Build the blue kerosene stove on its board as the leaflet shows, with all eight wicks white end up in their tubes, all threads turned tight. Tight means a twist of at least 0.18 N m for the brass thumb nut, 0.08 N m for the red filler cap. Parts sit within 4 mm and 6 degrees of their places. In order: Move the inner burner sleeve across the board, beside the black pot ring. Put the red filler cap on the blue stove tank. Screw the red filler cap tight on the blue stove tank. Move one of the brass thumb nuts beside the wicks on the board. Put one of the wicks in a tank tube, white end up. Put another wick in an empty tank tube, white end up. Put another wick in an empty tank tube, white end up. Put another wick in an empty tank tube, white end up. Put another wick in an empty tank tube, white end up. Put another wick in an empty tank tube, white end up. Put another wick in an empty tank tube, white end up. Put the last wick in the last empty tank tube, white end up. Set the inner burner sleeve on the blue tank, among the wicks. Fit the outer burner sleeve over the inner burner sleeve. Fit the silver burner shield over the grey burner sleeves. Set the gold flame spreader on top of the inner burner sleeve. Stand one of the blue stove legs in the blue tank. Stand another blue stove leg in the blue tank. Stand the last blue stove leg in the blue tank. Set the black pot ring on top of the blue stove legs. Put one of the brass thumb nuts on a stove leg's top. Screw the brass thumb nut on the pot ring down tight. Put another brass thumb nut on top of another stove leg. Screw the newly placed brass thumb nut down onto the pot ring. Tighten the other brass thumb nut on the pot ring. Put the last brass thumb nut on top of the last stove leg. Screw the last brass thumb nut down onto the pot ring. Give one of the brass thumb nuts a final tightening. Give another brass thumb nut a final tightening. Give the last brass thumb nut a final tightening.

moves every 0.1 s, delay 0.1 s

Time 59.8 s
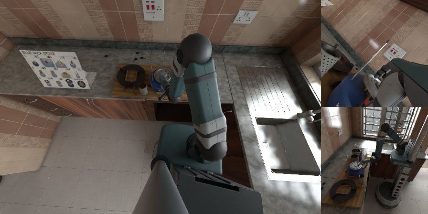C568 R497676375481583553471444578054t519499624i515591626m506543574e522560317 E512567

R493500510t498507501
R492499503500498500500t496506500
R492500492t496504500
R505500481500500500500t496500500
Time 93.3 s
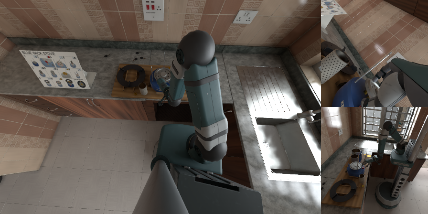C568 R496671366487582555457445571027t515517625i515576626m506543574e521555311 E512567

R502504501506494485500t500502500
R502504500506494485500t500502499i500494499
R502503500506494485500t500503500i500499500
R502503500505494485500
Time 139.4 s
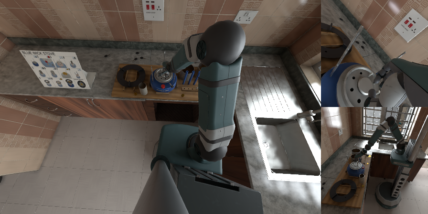C568 R508666385496600506479493597008t518530606i518564608m506543574e533545303 E512567

R523489450499505502500
R525490452499506502500
R532496459498508501500
R540504469498510501500
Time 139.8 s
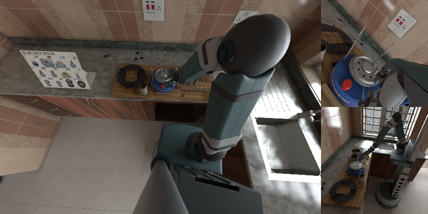C568 R517661364494600506486493599008t518530606i518564608m506543574e538535289 E512567

R545515487499512501500
R547523504499513500500
R549528514499513500500
R549528517500513500500
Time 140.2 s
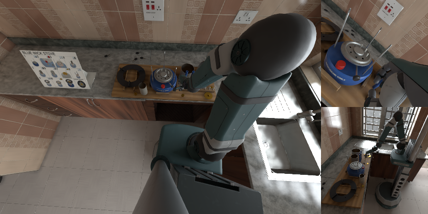C568 R536667358493600506505494600008t517530606i518564608m506543574e544537293 E512567

R550528516500512499500
R550528516500512499500
R550528517500511499500
R549528516500511499500
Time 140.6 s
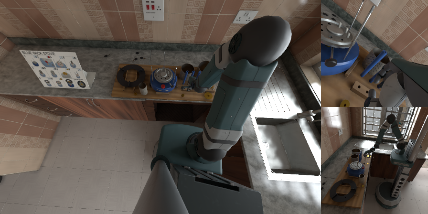C568 R553678364494600507520495598008t517530606i518564608m506543574e551544303 E512567

R546526515501510499500
R541524513501509500500
R529522508500506500500
R517519504500503499500
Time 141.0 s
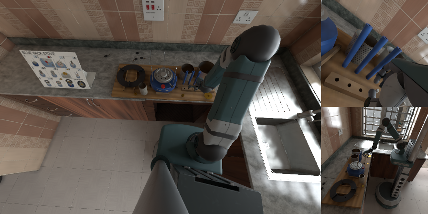C568 R572690371495600508535494594008t517530606i518564608m506543574e562556314 E512567

R508511501
R503504500
hold
hold
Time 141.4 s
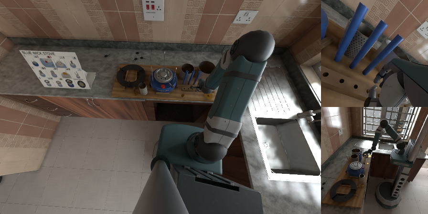C568 R575693371496600508536494593008t517530606i518564608m506543574e564558316 E512567

Rt500505500i500495500
hold
Rt500504500i500495500
Ri501495500
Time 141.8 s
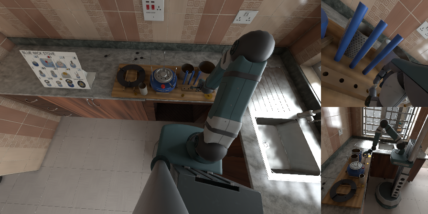C568 R575694371496600508536494593003t518534607i518560608m506543574e564558316 E512567

Rt500501500i501495500
Rt500501500i501495500
Rt500502500i500495500
Rt500500499i500499499
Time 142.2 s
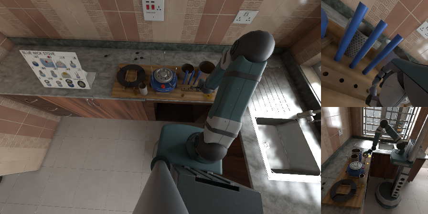C568 R575694371496600508536494593000t517535607i519555609m506543574e564558316 E512567

R500499500i500499498m500500498
R500492500t501502498i501497498m500500497
R499484500500500500500t501503499m500500497
R491477497500498500500m500500497
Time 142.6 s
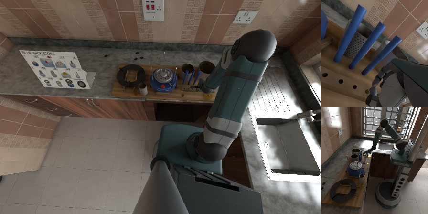C568 R575691371496600508536494593000t518535606i519554608m507543572e563557315 E512567

R481474493500496500500t500503499m500500497
R470474489500494500500i500498499
R461474487500492500500t500502499
R456474485500490500500
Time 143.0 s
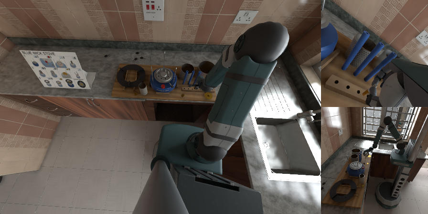C568 R564679367496600508528493596000t518535606i519554608m507543569e556546306 E512567

R455474484499489500500
R454473485499489500500
R454473485500489501500
R453473485500489501500
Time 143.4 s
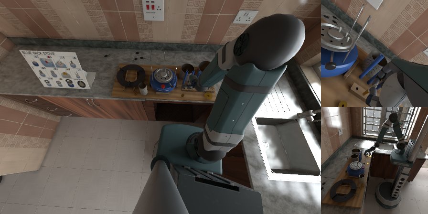C568 R548670362495600507514494599000t518535606i519554608m507543568e549539296 E512567

R453474485499488501500
R452475489499487500500
R451477496500487500500
R452484511500489501500
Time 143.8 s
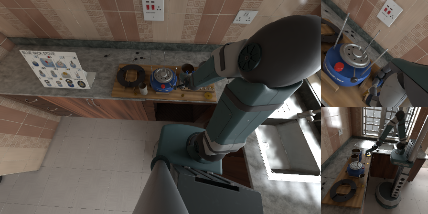C568 R527658357494600506494494600000t518535606i519554608m507543568e542532280 E512567

R455492526500491501500
R460500538499493501500
R465504543500495500500
R468505544500496501500
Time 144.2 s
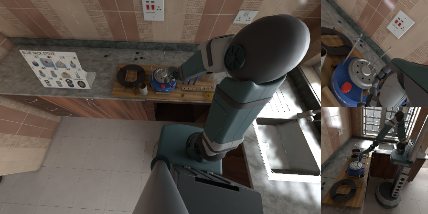C568 R513656368493600504484495599000t518535606i519554608m507543568e538534285 E512567

R469505545501497501500
R470506546501497500500
R471507545501497500500
R476511540
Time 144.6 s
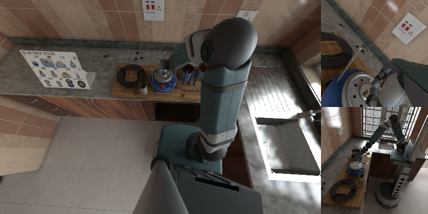C568 R501658387493600504479495598000t518535606i519554608m507543568e532542299 E512567

R482516533501499500500
R491519520
R498518509
R501511502
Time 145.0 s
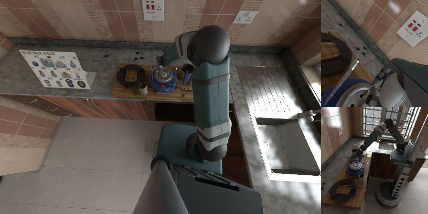C568 R495665398493600504477495597000t518535606i519554608m507543568e528551309 E512567

hold
hold
hold
R501504501
R501507501
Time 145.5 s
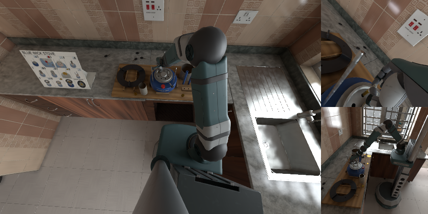C568 R495667399492600505478494597000t518535606i519554608m507543568e527552311 E512567

R501510501
R500510501
R500512500
R500513500
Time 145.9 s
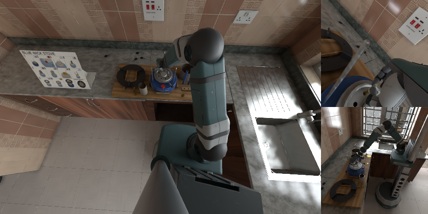C568 R495671399493600504478494597000t518535606i519554608m507543568e527555313 E512567

R500513500
R500512500
R500507499
hold
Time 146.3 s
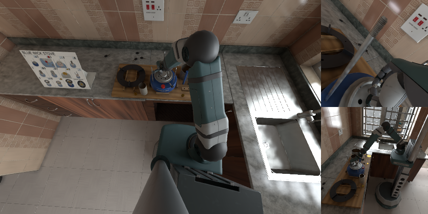C568 R495676399493600504478494597000t518535606i519554608m507543568e526558316 E512567

hold
R501500500
hold
hold
R500500500t500501500i500499500
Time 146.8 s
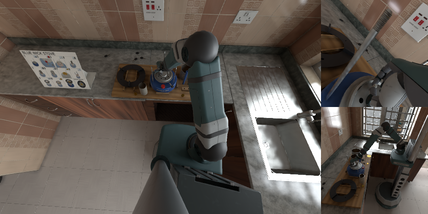C568 R495677399493600505478494597000t518535606i519554608m507543568e526558316 E512567

Rt501500500i500499500
Rt500498500i500502500
Rt500496500i500504499
Rt499493500i499510499m500500502
